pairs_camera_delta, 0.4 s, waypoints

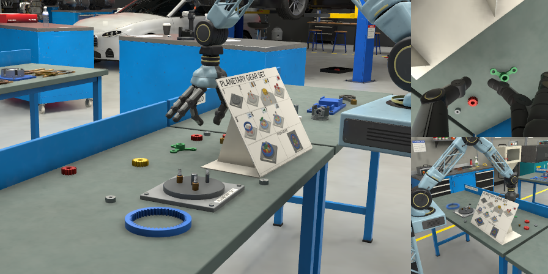R 10 -60 1994, -3 97 22, -92 6 -40, 35, tips 0 -30 176, 30 125 157, 0 28 178, -30 125 157. Camera 1351, 3 -97 -22

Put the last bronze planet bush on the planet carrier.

position x=+48 y=+8 z=+93 rotation rx=-0.2 ry=+6.3 rz=+1.3 grip=+1 thumb thumb_x=+0 thumb_y=+0 thumb_z=+0 index index_x=+0 index_y=+0 index_z=+0 middle middle_x=+0 middle_y=+0 middle_z=+0 ring ring_x=+0 ring_y=+0 ring_z=+0
